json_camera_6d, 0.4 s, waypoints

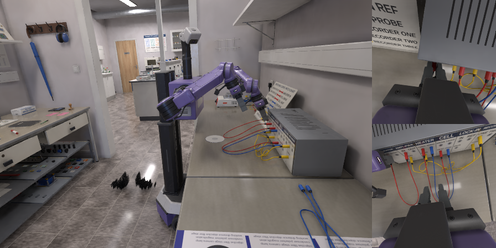R 293 -82 1043, 48 85 22, -14 32 -94, 23. L 471 -35 1224, 45 86 23, -14 33 -93, 12. Base. Camera 486, -6 -95 -31
{"right": {"position": [0.293, -0.082, 1.043], "rotation": [0.868, -0.417, -0.269, -0.139, 0.316, -0.938], "gripper": 0.023}, "left": {"position": [0.471, -0.035, 1.224], "rotation": [0.883, -0.387, -0.267, -0.139, 0.327, -0.935], "gripper": 0.012}, "base": [0.000, 0.000, 0.000]}

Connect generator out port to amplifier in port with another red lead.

{"right": {"position": [0.296, -0.080, 1.043], "rotation": [0.870, -0.414, -0.269, -0.139, 0.317, -0.938], "gripper": 0.023}, "left": {"position": [0.472, -0.035, 1.224], "rotation": [0.874, -0.404, -0.269, -0.140, 0.321, -0.937], "gripper": 0.000}, "base": [0.000, 0.000, 0.000]}
